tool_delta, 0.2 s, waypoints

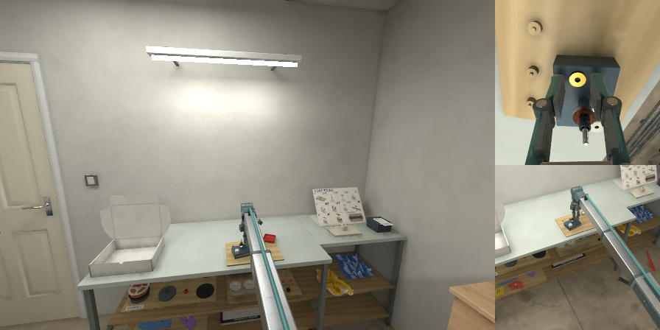R -4 697 1076, 0 100 0, 42 0 -91, 29. Base. Camera 765, 0 18 98, 100 0 0

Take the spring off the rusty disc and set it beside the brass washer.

R499499470500500500496 B500500500
